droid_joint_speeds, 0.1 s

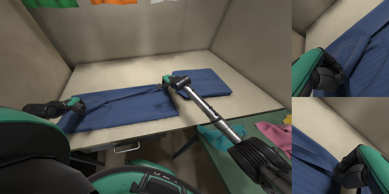R joints 47 11 -52 78 20 -50 24, 605 54 870, 22 11 -97, 85 46 25, 0, tips 16 40 124, 22 52 126, 2 47 124, -12 47 122, -27 49 110. L joints -34 13 43 140 30 -71 9, 279 448 884, 5 2 -100, -90 -44 -5, 0, tips 17 -48 121, 16 -60 127, 3 -52 124, -12 -48 122, -28 -50 110. Torso joints 290. Base. Head 17 46. Camera 110 23 1341, 61 21 -77, 29 -96 -2

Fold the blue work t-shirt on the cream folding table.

[0.00, 0.01, 0.00, 0.01, 0.00, 0.00, 0.00, 1.00, 0.000, 0.000, 0.000, 0.000, 0.000, 0.000, 0.000, 0.000, 0.000, 0.000, 0.000, 0.000, 0.000, 0.000, 0.000, -0.02, -0.01, -0.02, 0.01, -0.03, 0.04, 0.00, 1.00, 0.000, 0.000, 0.000, 0.000, 0.000, 0.000, 0.000, 0.000, 0.000, 0.000, 0.000, 0.000, 0.000, 0.000, 0.000, 0.000, 0.000, 0.000, 0.00, 0.00, 0.00]
